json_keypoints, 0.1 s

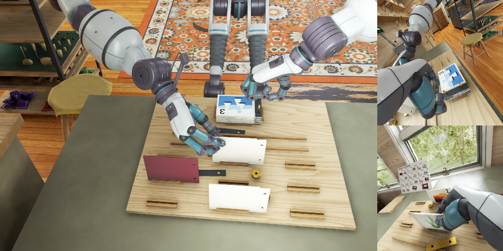R 809 -57 104, 1 77 -64, 100 -2 0, 0, tips 21 48 153, 30 68 154, 5 68 155. L 635 69 99, 0 -5 -100, -9 100 -5, 13, tips 24 -35 133, 26 -82 136, 9 -55 92. Base. Camera 1431 -30 772, -71 -11 -70, -11 99 -5
{"right": {"points": [808.0, -149.5, 181.4, 799.1, -57.2, 104.5, 819.3, -57.6, 104.4], "thumb": [21.4, 47.7, 153.2], "index": [29.9, 68.1, 154.4], "middle": [5.2, 68.4, 154.8]}, "left": {"points": [635.5, 74.7, 219.0, 633.9, 85.1, 98.4, 636.7, 52.2, 100.0], "thumb": [23.9, -34.7, 132.9], "index": [25.7, -81.5, 135.5], "middle": [9.0, -54.7, 92.4]}, "base": [0.0, 0.0, 0.000]}

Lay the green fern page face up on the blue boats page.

{"right": {"points": [806.5, -149.1, 206.1, 794.8, -57.2, 129.2, 814.9, -57.5, 128.4], "thumb": [22.5, 61.2, 148.1], "index": [29.6, 60.2, 151.7], "middle": [5.8, 63.7, 152.9]}, "left": {"points": [622.8, 118.5, 232.7, 621.6, 131.4, 112.3, 623.1, 98.0, 113.3], "thumb": [24.0, -33.8, 133.0], "index": [25.6, -81.5, 135.5], "middle": [9.0, -54.7, 92.6]}, "base": [-0.1, 0.0, 0.000]}
